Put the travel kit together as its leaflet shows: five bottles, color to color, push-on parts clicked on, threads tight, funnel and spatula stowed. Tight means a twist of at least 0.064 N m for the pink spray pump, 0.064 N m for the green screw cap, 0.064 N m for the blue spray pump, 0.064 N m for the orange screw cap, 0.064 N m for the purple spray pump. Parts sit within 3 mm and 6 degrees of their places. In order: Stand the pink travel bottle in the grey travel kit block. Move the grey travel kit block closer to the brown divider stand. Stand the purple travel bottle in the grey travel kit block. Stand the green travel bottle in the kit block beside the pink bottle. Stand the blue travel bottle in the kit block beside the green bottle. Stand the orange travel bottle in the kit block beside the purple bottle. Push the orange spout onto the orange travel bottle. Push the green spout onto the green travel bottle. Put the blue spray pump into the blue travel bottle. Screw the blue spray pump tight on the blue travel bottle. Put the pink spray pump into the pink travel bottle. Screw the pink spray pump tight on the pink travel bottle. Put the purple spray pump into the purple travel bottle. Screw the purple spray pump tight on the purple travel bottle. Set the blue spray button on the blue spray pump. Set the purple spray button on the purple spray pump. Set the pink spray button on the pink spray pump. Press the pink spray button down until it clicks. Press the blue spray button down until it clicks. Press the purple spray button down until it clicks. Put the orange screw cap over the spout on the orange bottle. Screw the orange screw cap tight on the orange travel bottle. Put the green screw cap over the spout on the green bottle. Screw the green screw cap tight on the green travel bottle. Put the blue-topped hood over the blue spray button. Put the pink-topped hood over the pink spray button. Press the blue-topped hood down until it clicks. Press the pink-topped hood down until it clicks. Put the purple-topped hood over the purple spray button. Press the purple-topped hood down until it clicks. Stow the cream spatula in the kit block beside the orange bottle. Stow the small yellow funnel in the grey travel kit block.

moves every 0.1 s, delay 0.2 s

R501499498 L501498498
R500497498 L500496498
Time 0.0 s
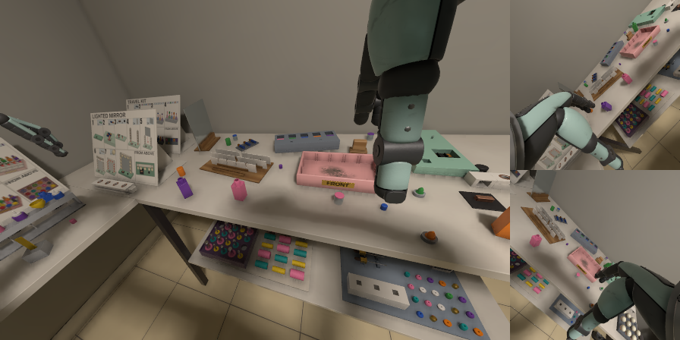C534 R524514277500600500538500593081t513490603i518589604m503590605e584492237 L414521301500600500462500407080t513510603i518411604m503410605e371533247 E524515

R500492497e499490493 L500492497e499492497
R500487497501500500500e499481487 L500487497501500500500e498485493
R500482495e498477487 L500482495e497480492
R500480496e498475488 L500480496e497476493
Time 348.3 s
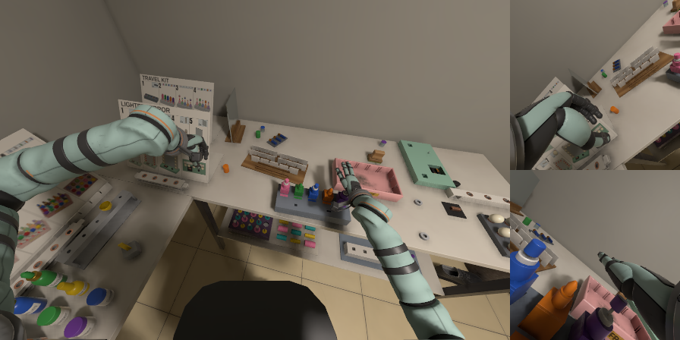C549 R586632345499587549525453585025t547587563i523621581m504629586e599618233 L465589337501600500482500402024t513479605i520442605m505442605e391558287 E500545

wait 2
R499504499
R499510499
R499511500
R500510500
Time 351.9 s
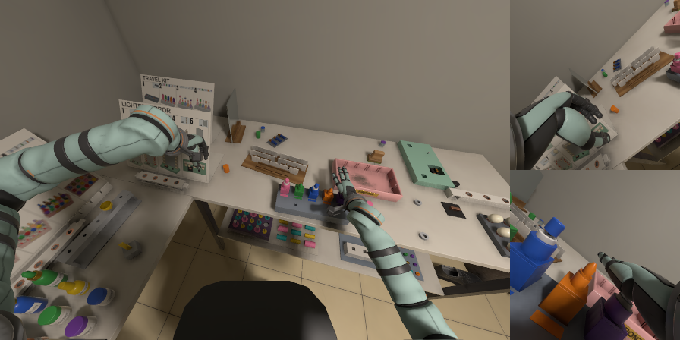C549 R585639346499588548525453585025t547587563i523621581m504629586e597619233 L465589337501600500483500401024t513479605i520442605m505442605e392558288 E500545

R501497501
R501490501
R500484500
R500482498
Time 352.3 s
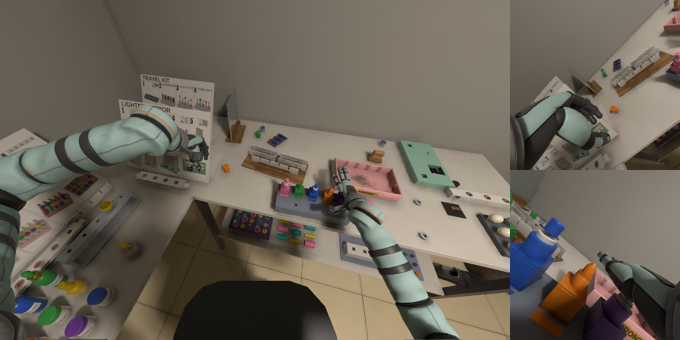C549 R585639345499588547525455586025t547587563i523621581m504629586e597618233 L465590337501600500483500401024t513479605i520442605m505442605e392558287 E500545

R500485497
hold
R500497500
hold
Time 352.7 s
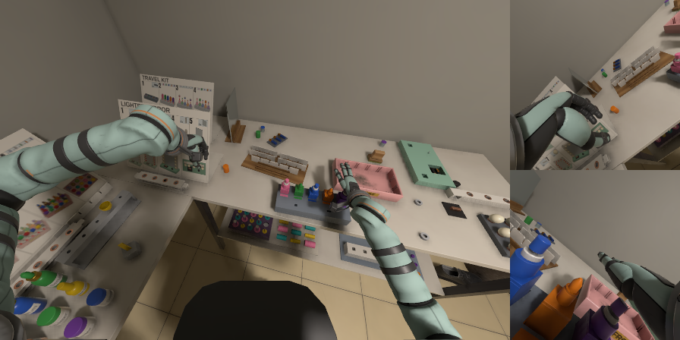C549 R585632345499587549525453585025t547587563i523621581m504629586e598618233 L465589337500600500483500401024t513479605i520442605m505442605e391558287 E500545

hold
hold
hold
hold
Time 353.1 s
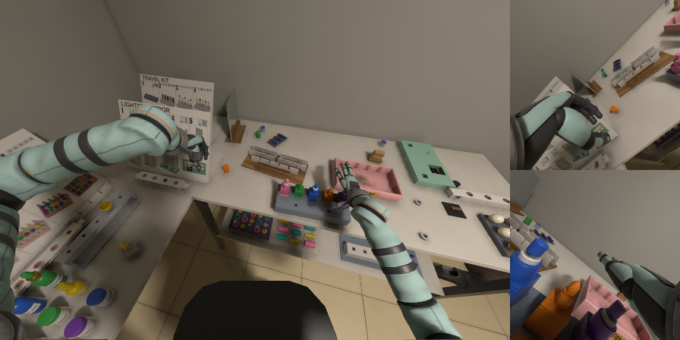C549 R585632345499587549525453585025t547587563i523621581m504629586e598618233 L465589337500600500483500401024t513479605i520442605m505442605e391558287 E500545

R500490500494501500500
R500481501487502500500
R500478501483502500500e507493532
R500477501482501500500
R500476502482501500500
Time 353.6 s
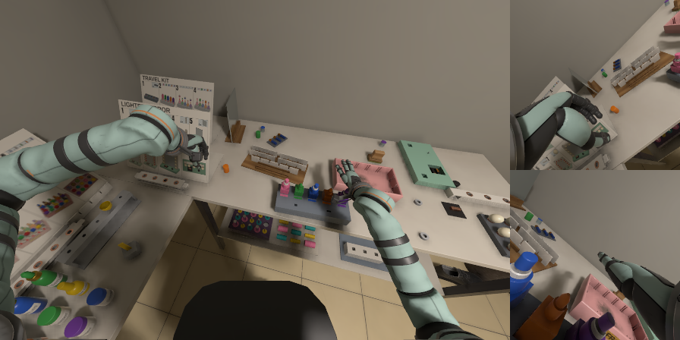C549 R585628345499593537527464589025t547587563i523621581m504629586e599617238 L465589337500600500483500401024t513479605i520442605m505442605e391558287 E500545

R500476501482501500500
R500478500483501499500
R500482500486500499500
R500489500492500500500
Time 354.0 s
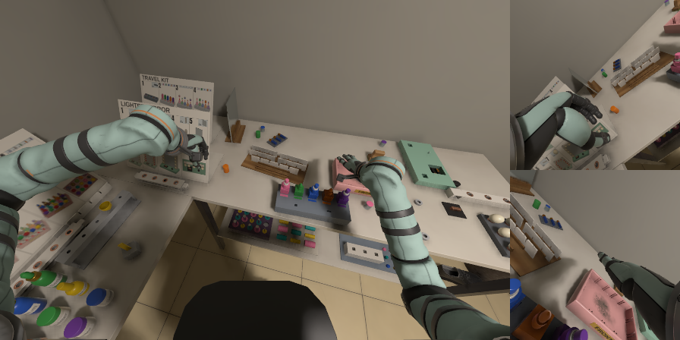C549 R585618345499599511528490595025t547587563i523621581m504629586e598614254 L465589337500600500483500401024t513479605i520442605m505442605e391558287 E500545

hold
hold
hold
Rt502499501i500498502
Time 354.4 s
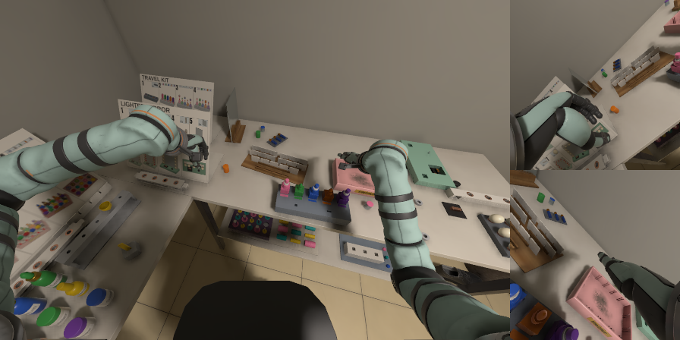C549 R585614345499600501528499596025t547587563i523621581m504629586e596611263 L465589336500600500483500401024t513479605i520442605m505442605e391558287 E500545

Rt515484510i499492509m500495506
Rt518460525i499485515m501482514
Rt500436537i498478518m501469518
Rt465422534i498477515m501468514
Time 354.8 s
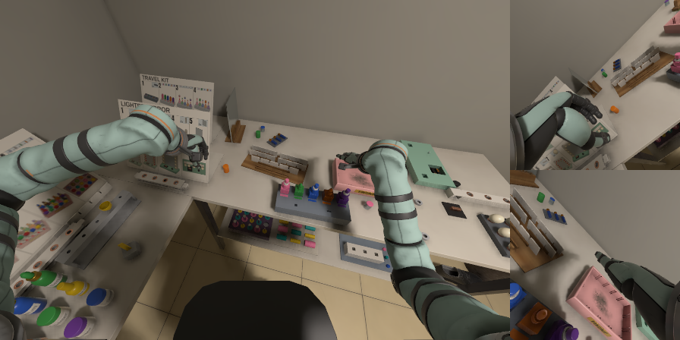C549 R585615345500600501528499596032t560574571i522614589m504623592e596611263 L465589336500600500483500401024t513479605i520442605m505442605e391558287 E500545

Rt451436519i499483509m501478506
Rt461460505
Rt480481497i500496502
Rt491493498
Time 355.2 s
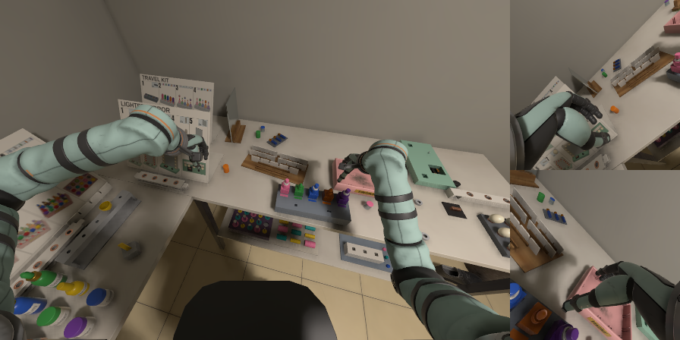C549 R585615345500600501528499596081t522497605i520591604m505591605e596612263 L465589336500600500483500401024t513479605i520442605m505442605e391558287 E500545

hold
L501502503500501500500t500505500i500495500m500495500
L502508510t500508500i500492500m500493500
L503516519500502500500
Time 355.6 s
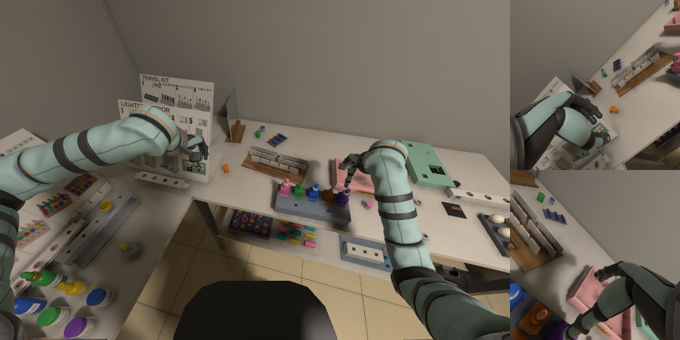C549 R585615345500600501528499596081t513490603i520590604m505590605e596612263 L465589337500600500483500401025t513479605i520442605m505442605e391558287 E500545

L504524528500503501500
L505529533500503501500
L506532536501503500500
L506533538501503500500
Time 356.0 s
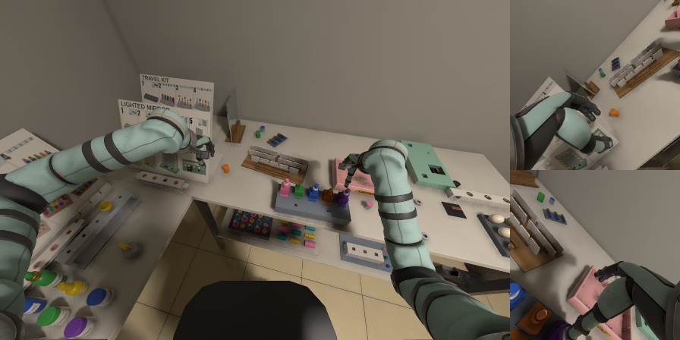C549 R585615345500600501528499596081t513490603i520589604m505590605e596611263 L466598347500600499480499402039t512486605i520434605m505435605e395564289 E500545

L506533539501503500500
L507534538501503500500
L506534538501503500500
L505532535502503500500
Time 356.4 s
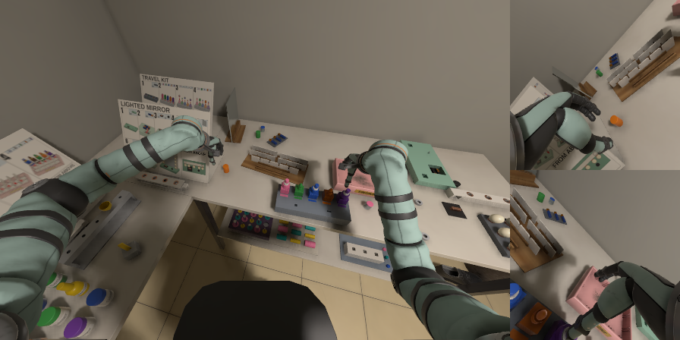C549 R585615345500600501528499596081t513490603i520589604m505590605e596612263 L469614364500600499475499403040t512487605i520434605m505435605e405573293 E500545

L505531529502502500500
L503527518501502500500
L501521507501501500500
L500513501
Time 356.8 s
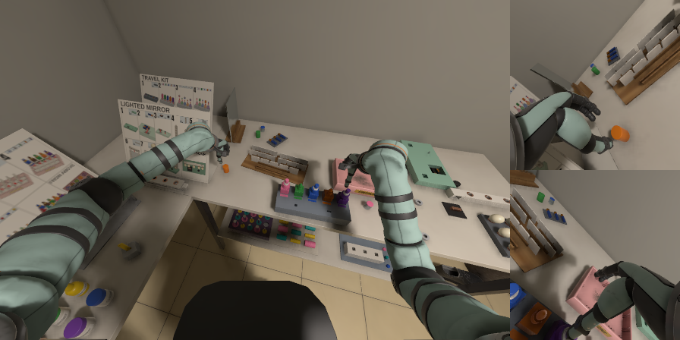C549 R585615345500600501528499596081t513490603i520589604m505590605e595612263 L471628379500600499471499404040t512487605i520434605m505435605e418579298 E500545

L499505499
hold
hold
hold
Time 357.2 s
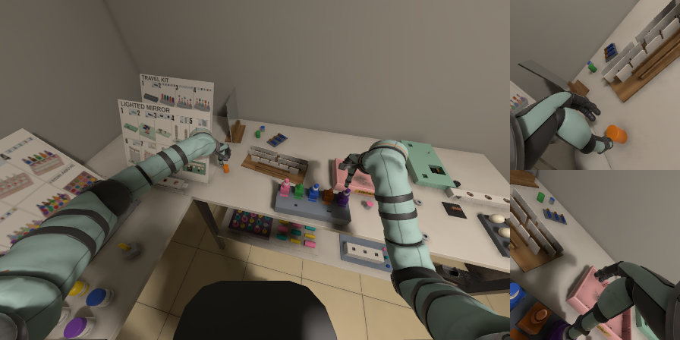C549 R585615345500600501528499596081t513490603i520589604m505590605e596612263 L471634380500600500471499404040t512487605i520434605m505435605e421581298 E500545

hold
L500505498
L499511497
L499515498
L499516499
L500514499
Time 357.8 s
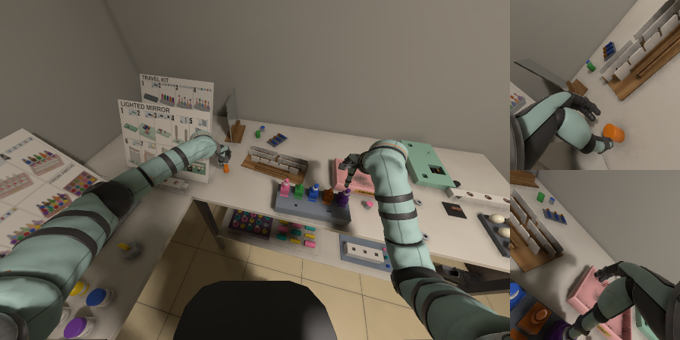C549 R585615345500600501528499596081t513490603i520589604m505590605e595612263 L471638380500600500471500404040t512487605i520434605m505435605e422583297 E500545

L500511498
L499505498
L500500499
hold
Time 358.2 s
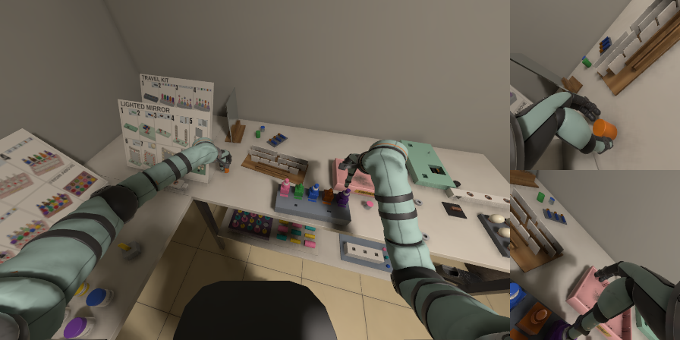C549 R585615345500600501528499596081t513490603i520589604m505590605e595612263 L471644380500600500471499404040t512487605i520434605m505435605e424585297 E500545

hold
Lt500495500i500503500m500503500
Lt500493500i500505500m500505500
Lm500505500
Lt500494500i500505500m500505500
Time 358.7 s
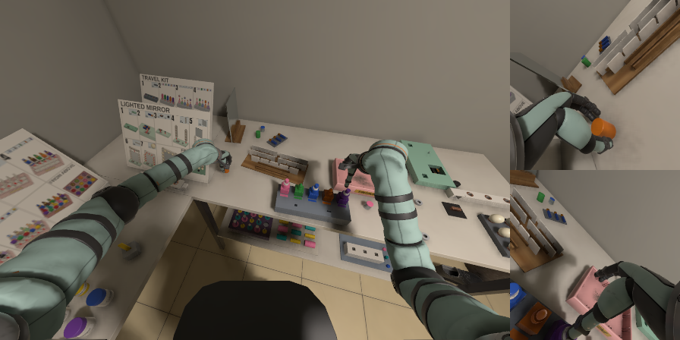C549 R585615345500600501528499596081t513490603i520589604m505590605e595612263 L471644380500600500471500404039t513486605i520435605m505435605e424585297 E500545

Lt500494500i500505500m500505500
Li500505500m500505500
Li500505500m500503500
Lt500500499i500505500m500500499
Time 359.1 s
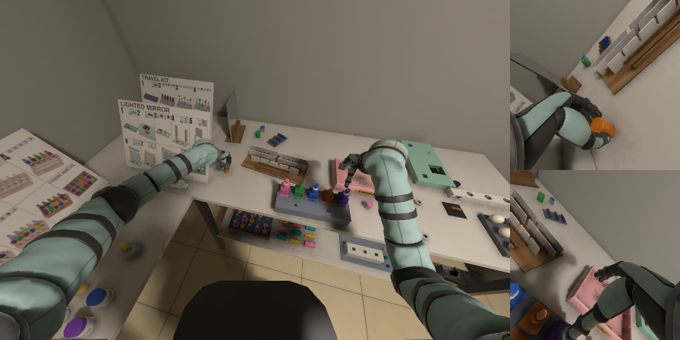C549 R585615345500600501528499596081t513490603i520589604m505590605e595612263 L471644380500600500471500404025t513478605i520441605m505441606e424585297 E500545

Lt500496499i499501500m500502499
Lt501491498i499501499m500504499
Lt501489498i499502499m500505499
hold
